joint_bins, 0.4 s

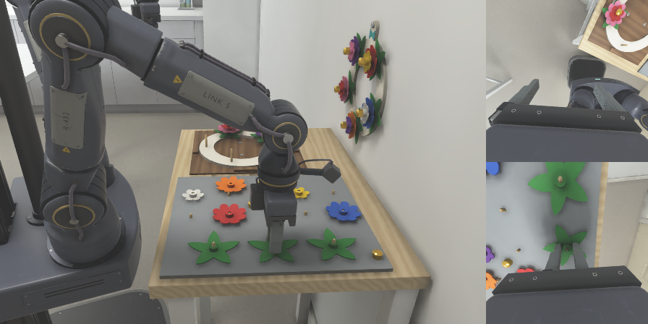R joints 5 10 -18 103 -17 61 3, 384 -391 27, 0 0 -100, -31 -95 0, 23. L joints -17 -11 -2 91 -20 104 10, 299 278 252, 0 0 -100, 0 -100 0, 110. Torso joints 401. Base. Camera 127 -875 473, 33 82 -47, 93 -37 1

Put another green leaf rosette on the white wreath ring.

128 128 128 128 128 128 128 37 128 128 128 128 128 128 128 255 128 128 128 128
